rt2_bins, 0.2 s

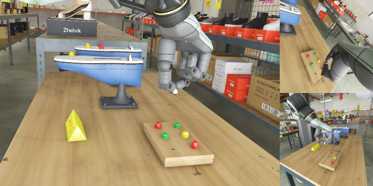R 555 435 149, 1 0 -100, -20 98 -1, 3, tips 23 39 129, 24 68 131, 8 54 76, -13 51 68. Base. Camera 932 64 297, -77 56 -29, 57 82 6

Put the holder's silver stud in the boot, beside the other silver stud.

0 104 135 151 128 129 132 255 128 128 128 128 128 128 128 128 128 128 128 128 128 128 128
